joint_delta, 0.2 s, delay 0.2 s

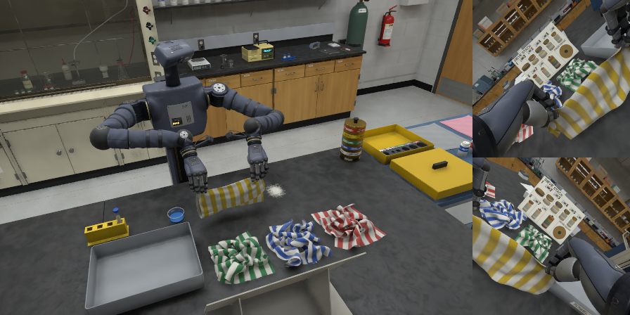R joints 97 29 -100 107 -138 75 -93, 602 -50 167, 25 0 -97, 97 2 25, 0, tips 14 43 124, 18 53 126, 3 49 125, -13 47 122, -27 49 110. L joints 62 45 -55 107 46 -67 37, 621 162 163, 23 -7 -97, -92 30 -24, 0, tips 16 -38 125, 23 -51 126, 5 -49 126, -13 -47 121, -27 -49 109. Torso joints 726. Base. Camera 1549 -281 899, -79 31 -52, 40 92 -5

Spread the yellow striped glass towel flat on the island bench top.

Rt504522490i502483494m501494497l500500500 L502500500498503501492500t502476490i497514494m500508496r500500500l500499500 B500500500
